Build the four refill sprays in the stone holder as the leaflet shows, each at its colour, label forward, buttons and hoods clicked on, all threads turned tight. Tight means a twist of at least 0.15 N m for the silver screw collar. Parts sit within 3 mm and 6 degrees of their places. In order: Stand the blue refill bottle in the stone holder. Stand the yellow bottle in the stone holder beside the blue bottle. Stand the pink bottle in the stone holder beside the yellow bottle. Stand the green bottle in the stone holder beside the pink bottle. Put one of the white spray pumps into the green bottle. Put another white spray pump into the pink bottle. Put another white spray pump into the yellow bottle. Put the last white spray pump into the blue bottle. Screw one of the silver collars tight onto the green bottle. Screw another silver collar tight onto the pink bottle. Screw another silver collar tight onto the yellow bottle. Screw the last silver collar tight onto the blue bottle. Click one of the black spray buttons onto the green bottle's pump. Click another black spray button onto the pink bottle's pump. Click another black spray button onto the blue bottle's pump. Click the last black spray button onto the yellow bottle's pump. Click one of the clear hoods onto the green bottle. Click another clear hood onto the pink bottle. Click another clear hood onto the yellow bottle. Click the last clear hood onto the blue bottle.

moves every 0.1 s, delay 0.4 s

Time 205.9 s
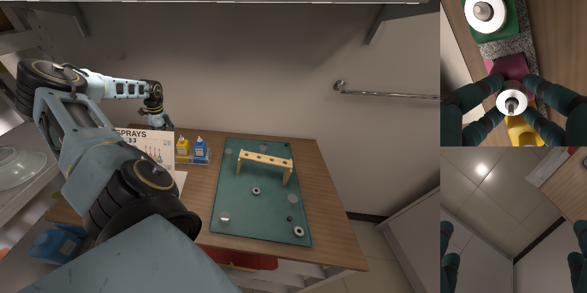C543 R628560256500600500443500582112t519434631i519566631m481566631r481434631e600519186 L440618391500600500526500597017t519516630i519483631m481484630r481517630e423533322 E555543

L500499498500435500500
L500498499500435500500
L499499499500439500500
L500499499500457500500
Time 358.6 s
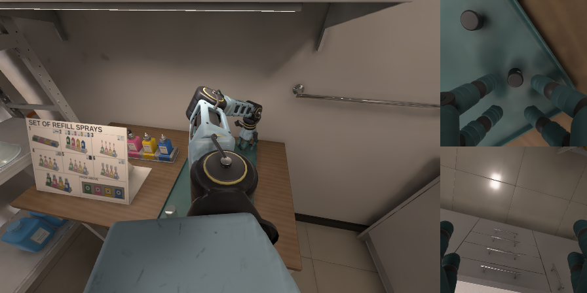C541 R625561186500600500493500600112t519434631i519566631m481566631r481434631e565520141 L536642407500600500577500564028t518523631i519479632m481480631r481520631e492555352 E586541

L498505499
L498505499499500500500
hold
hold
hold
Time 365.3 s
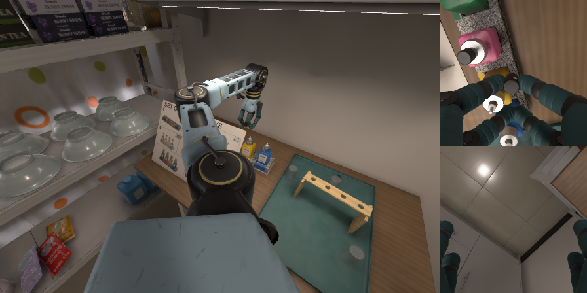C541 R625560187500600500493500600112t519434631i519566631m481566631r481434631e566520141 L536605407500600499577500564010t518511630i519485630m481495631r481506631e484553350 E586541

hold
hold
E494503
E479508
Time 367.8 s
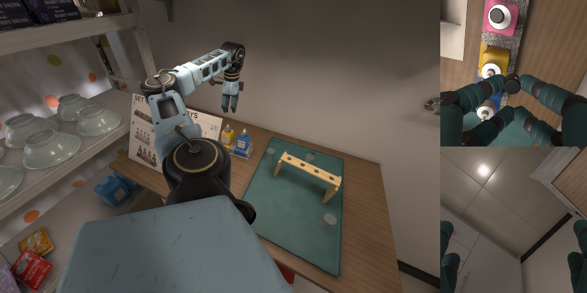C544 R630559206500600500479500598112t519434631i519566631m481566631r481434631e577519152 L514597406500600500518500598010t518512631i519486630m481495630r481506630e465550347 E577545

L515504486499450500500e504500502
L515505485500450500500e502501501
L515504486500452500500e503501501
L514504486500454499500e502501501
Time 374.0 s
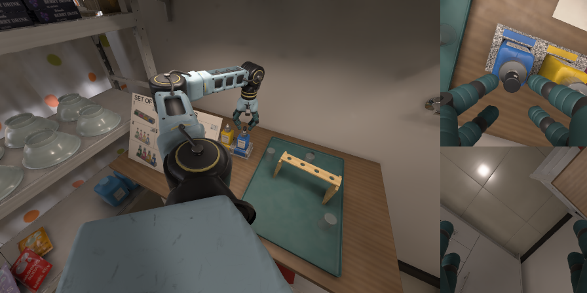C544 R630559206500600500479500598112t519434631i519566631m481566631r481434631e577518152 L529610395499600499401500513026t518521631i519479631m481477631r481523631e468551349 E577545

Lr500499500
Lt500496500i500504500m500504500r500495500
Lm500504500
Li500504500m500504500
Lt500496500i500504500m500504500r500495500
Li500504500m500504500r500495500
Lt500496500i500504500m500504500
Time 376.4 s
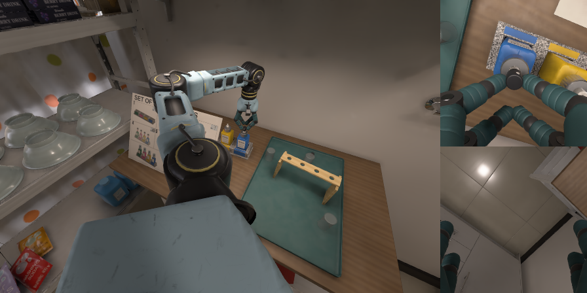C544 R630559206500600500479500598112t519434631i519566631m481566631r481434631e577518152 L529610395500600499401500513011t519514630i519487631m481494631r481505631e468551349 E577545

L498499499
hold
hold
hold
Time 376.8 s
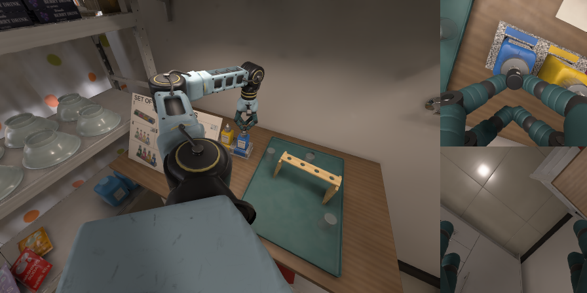C544 R630559206500600500479500598112t519434631i519566631m481566631r481434631e577518152 L529610395500600499400500506009t519513630i519488630m481494630r481505630e468551349 E577545

Lt500491497i500514494m500513493r500486493
Lt500498500i500503499m500503499r500497499
Lt500502500i500498500m500498500r500502500
Lt500503500i500496500m500497500r500504500
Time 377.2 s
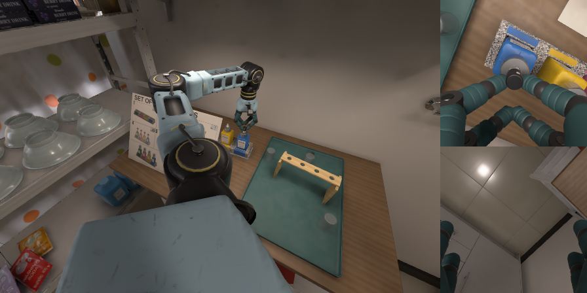C544 R630559206500600500479500598112t519434631i519566631m481566631r481434631e577518152 L529610395500600499400500500011t519514631i519487631m481493631r481505631e468550349 E577545

Lt500507500i500494500m500491500r500509500
Lt500509500i500492500m500488500r500513500
Lt500505500i500494500r500512500
Lt500501500i500497500m500493500
L499496499m500496500
L499488499
L500476499
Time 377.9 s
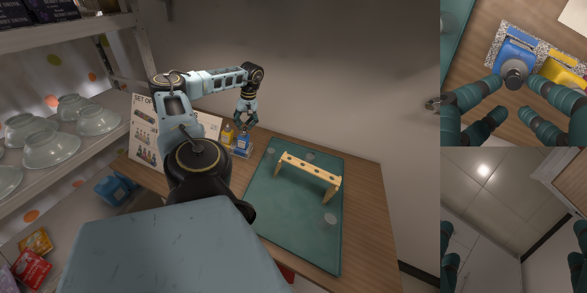C544 R630559206500600500479500598112t519434631i519566631m481566631r481434631e577518152 L529610395500600499400500500025t519522631i519480631m481485631r481515631e468550349 E577545

L505462500501502499500
L514457503501505498500
L530468508502512496500
L545486511503518494500
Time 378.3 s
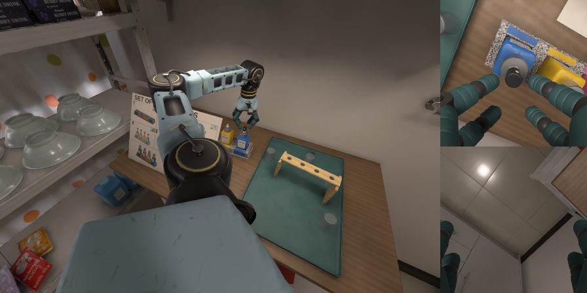C544 R630559206500600500479500598112t519434631i519566631m481566631r481434631e577518152 L529608395500600499400500500026t519521631i519479631m481479631r481520631e468550348 E577545

L555506510505522493500
L558519505506523492500
L559526499507523492500
L558527493508523492500
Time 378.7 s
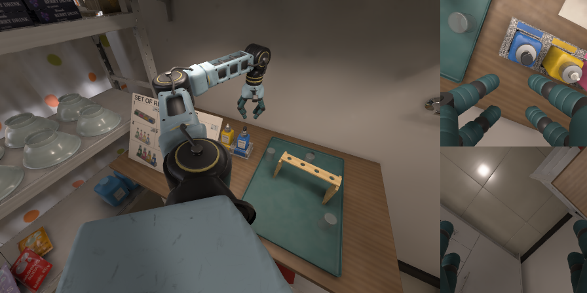C544 R630559206500600500479500598112t519434631i519566631m481566631r481434631e577518153 L536596397503600501400503509026t519521631i519479631m481479631r481520631e472550350 E577545

L559527489508523492500
L558528486509523492500
L558529484509523493500
L558529482509523493500e534506499
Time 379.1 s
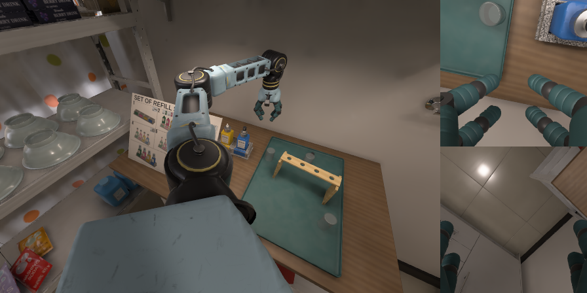C544 R630559206500600500479500598112t519434631i519566631m481566631r481434631e576518152 L555602399512599504407510536026t519521631i519479631m481479631r481521631e484550353 E577545

L557529481510522493500
L557527481511522493500
L557527481511522494500
L556527481511521494500
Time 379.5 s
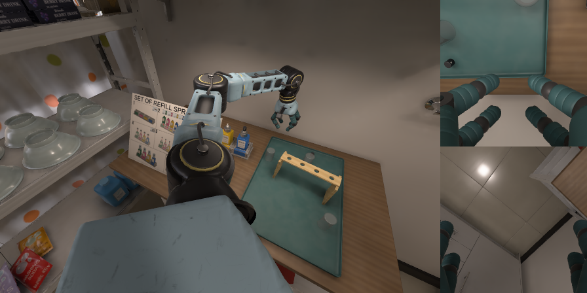C544 R630559206500600500479500598112t519434631i519566631m481566631r481434631e576518152 L578614394523597509423512563026t519521631i519479631m481479631r481521631e498553353 E577545

L554527482511520495500
L548524484511518495500
L537519486509514496500
L525513490507510497500
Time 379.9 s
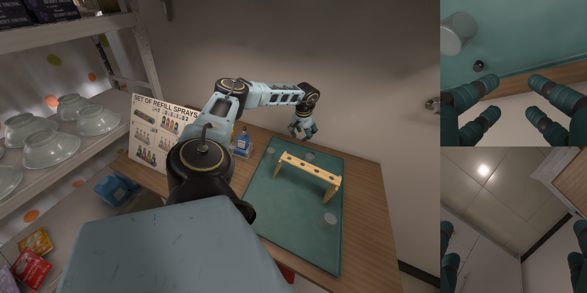C544 R630559206500600500479500598112t519434631i519566631m481566631r481434631e576518152 L596622389531594513440509580026t519521631i519479631m481479631r481521631e508555352 E577545

L514506494
hold
L501500498
hold
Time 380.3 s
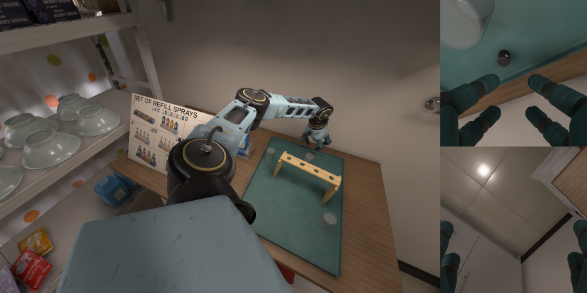C544 R629559206500600500479500598112t519434631i519566631m481566631r481434631e576518152 L611630384538591516458502591026t519521631i519479631m481479631r481521631e520560347 E577545

hold
L499505497
L498511495
L498516495
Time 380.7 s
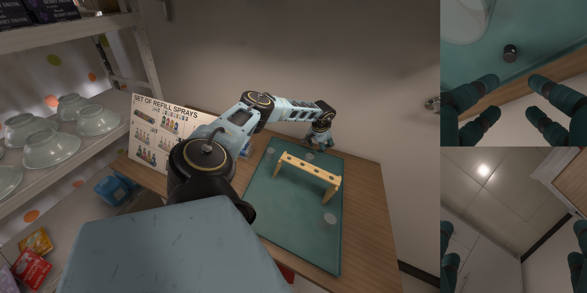C544 R629559206500600500479500598112t519434631i519566631m481566631r481434631e576518152 L614631384540590517461500592026t519521631i519479631m481479631r481521631e524562345 E577545

L498516496
L499516497
L499513498
L499508498
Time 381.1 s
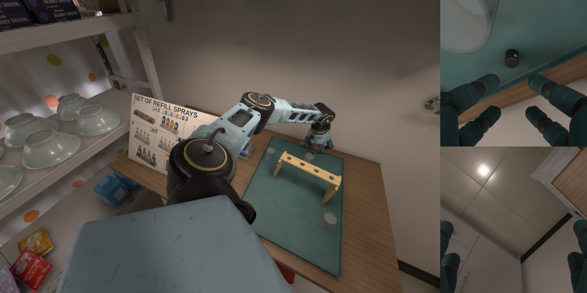C544 R629559206500600500479500598112t519434631i519566631m481566631r481434631e576518152 L614635383540590517461500592026t519521631i519479631m481479631r481521631e524563345 E577545

hold
L498500499
hold
hold
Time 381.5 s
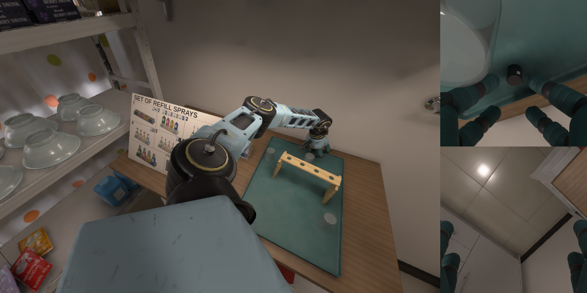C544 R629559206500600500479500598112t519434631i519566631m481566631r481434631e576518152 L614640382540590517461500592026t519521631i519479631m481479631r481521631e525565344 E577545

hold
Lt500496500i500504500m500504500r500496500
hold
Li500504500m500504500
Lt500496500i500504500m500504500r500496500
Li500504500m500504500r500496500
Lt500496500i500504500m500504500
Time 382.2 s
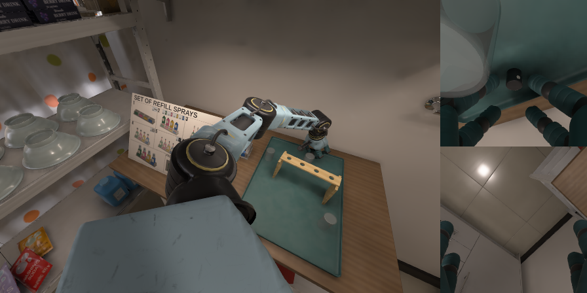C544 R629559206500600500479500598112t519434631i519566631m481566631r481434631e576518152 L614640382540590517461500592025t519521631i519479631m481479631r481520631e525566344 E577545

Lt500496500i500504500m500504500r500496500
Lt500501500i500499500m500504500r500496500
Li500499500m500504500
Lm500504500r500496500
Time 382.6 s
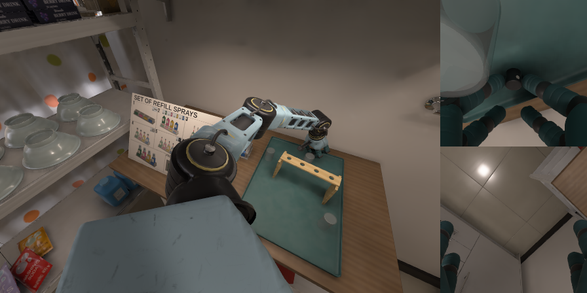C544 R629559206500600500479500598112t519434631i519566631m481566631r481434631e576518152 L614640382540590517461500592015t519515631i519484631m481485631r481515631e525566344 E577545

Lm500504500r500496500
Lm500504500r500496500
Lm500499500r500496500
Lt500501500r500496500
Lt500497499i500507498m500505498r500495498
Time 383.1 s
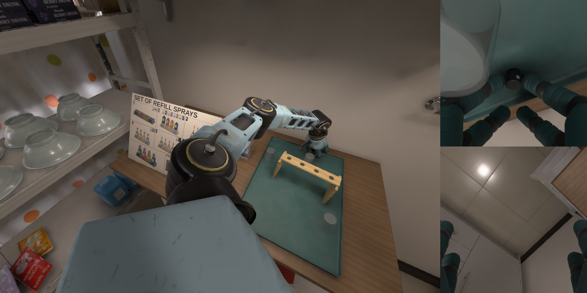C544 R629559206500600500479500598112t519434631i519566631m481566631r481434631e576518152 L614640382540590517461500592016t519516631i519484631m481490631r481510631e525566344 E577545

Lt500496500i500505500m500505500r500498500
Li500505500m500504500
Lt500501500i500501500m500501500
Lt500497499i500508497m500506497r500493497
Lt500493496i500514493m500512493r500487493
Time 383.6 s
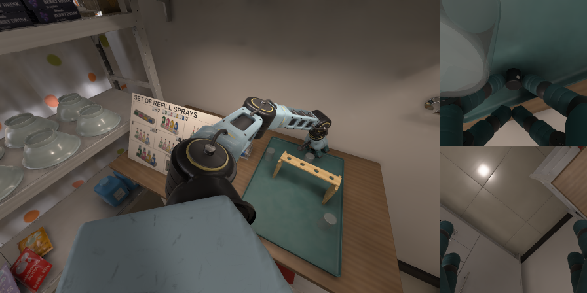C544 R629559206500600500479500598112t519434631i519566631m481566631r481434631e576518152 L614640382540590517461500592015t519516631i519485631m481491631r481505631e525566344 E577545

Lt500490495i500516492m500515491r500484491
Lt500490496i500514493m500515492
L499494499t500490497i500514494
L499485499t500490497r500485492
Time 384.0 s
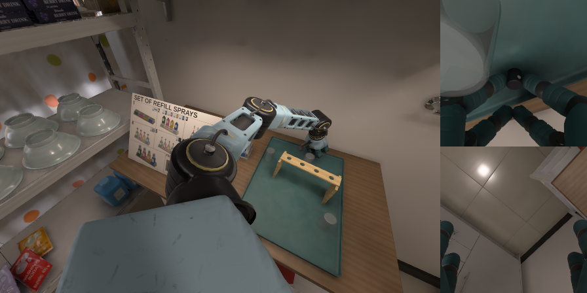C544 R629559206500600500479500598112t519434631i519566631m481566631r481434631e576518152 L614640382540590517461500592013t519516631i519486631m481492631r481506631e525566344 E577545

L495472499500499499500
L489460499500497499500i500515494
L478452502500494500500
L466452504499490500500
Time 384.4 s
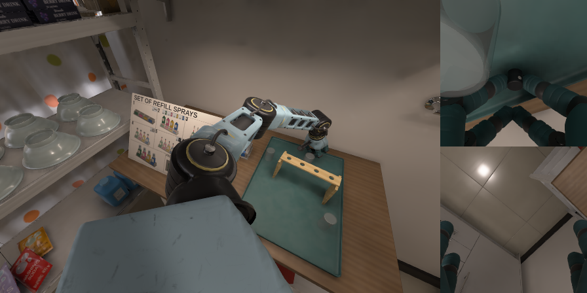C544 R629559206500600500479500598112t519434631i519566631m481566631r481434631e576518152 L614640382540590517461500592010t519515630i519488630m481494630r481504630e525565344 E577545

L455457506499487500500
L446465507499484500500
L441471508500482501500
L439476509500481501500
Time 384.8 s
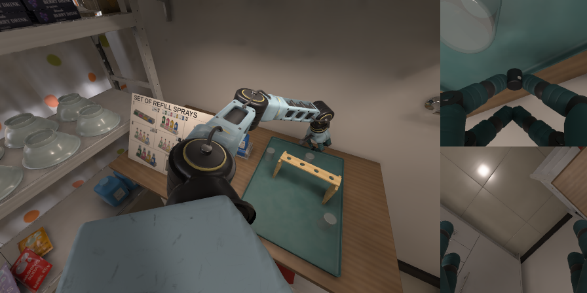C544 R629559206499600500479500598112t519434631i519566631m481566631r481434631e576518152 L610626383540590519456500590010t519514630i519487631m481494630r481504630e514558350 E577545

L438478509499481501500
L437479509499481501500
L437480509499481501500
L437480509500481501500
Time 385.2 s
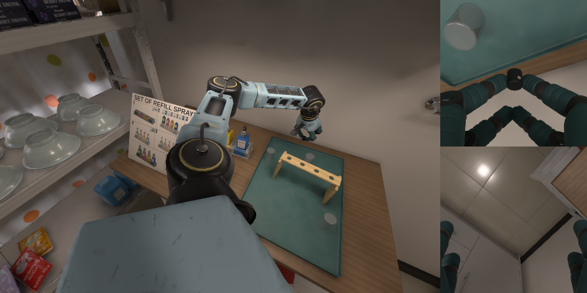C544 R630559206499600500479500598112t519434631i519566631m481566631r481434631e576518152 L594615386536590525442500582010t519514630i519487631m481494630r481504630e500554353 E577545

L437480509500481501500e455497490
L437479509499480501500e457499488
L438479509499480500500e460501485
L438480509499480500500
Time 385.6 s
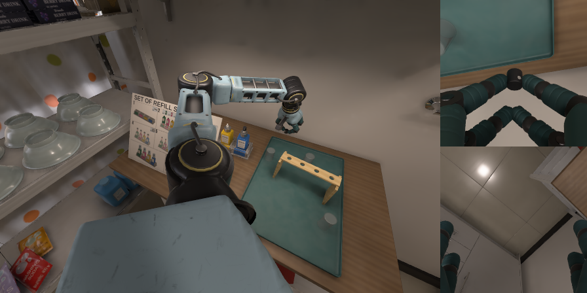C544 R630559206499600500479500598112t519434631i519566631m481566631r481434631e577518152 L573608390530590533425500567010t519514630i519487631m481494630r481504630e482551353 E577545

L437481509500481501500
L437480509500481501500
L438482509499481501500
L439486509499481501500e471502480
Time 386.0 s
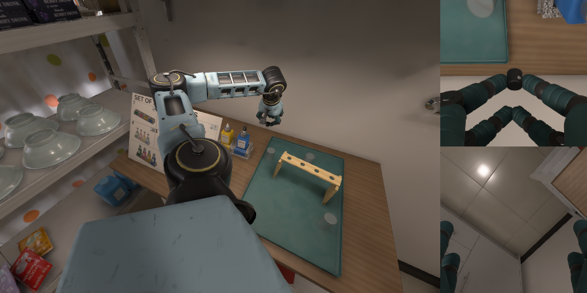C544 R630559206499600500479500598112t519434631i519566631m481566631r481434631e577518152 L552601393522590538412501548010t519514630i519487631m481494630r481504630e467550348 E577545

L443494508499482501500
L452504507500484501500
L464513505500488501500
L478518502
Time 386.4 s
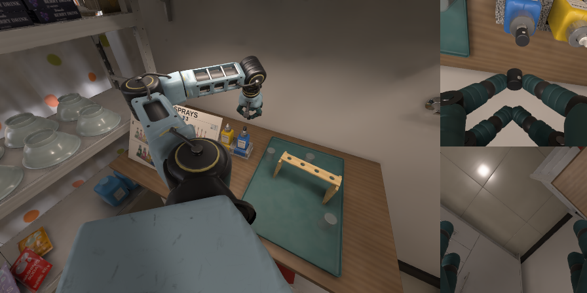C544 R630559206499600500479500598112t519434631i519566631m481566631r481434631e577518153 L531594397513590542404501527010t519514630i519487631m481494630r481504630e454549341 E577545

L489516501500497500500
L495510499
hold
hold
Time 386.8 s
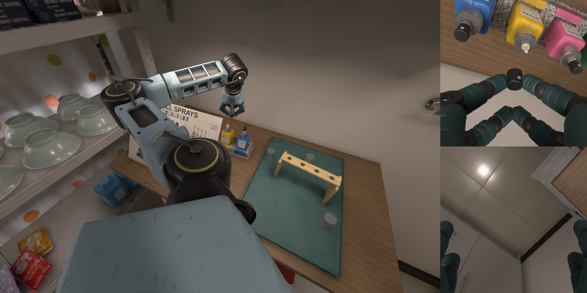C544 R630559206500600500479500598112t519434631i519566631m481566631r481434631e577519153 L513596400504590543400500507010t519514630i519487631m481494630r481504630e446550334 E577545

hold
L499502502500493500500
L499506504500488501500
L500512504500487501500
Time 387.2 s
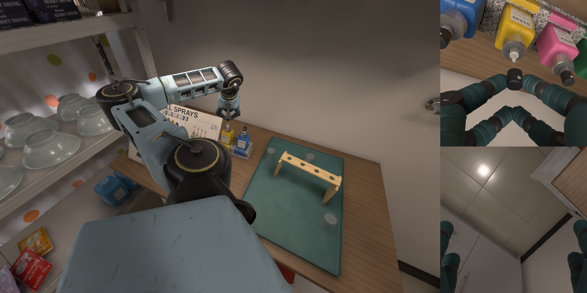C544 R630559206500600500479500598112t519434631i519566631m481566631r481434631e577519153 L511599400503590543400500506010t519514630i519487631m481494630r481504630e445550334 E577545

L500514503500490500500
L499511501
hold
hold
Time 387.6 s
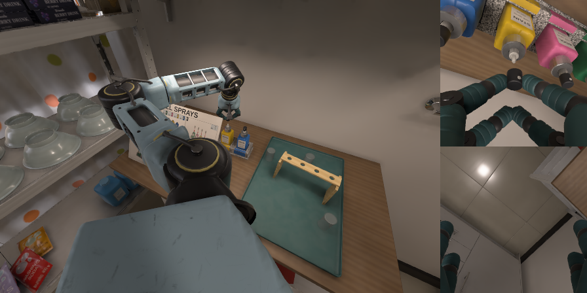C544 R630559206500600500479500598112t519434631i519566631m481566631r481434631e577519153 L511600401500590543400500500010t519514630i519487631m481494630r481504630e447550335 E577545

hold
hold
L500499499
L500500499t500488495i500520490m500519490r500481489
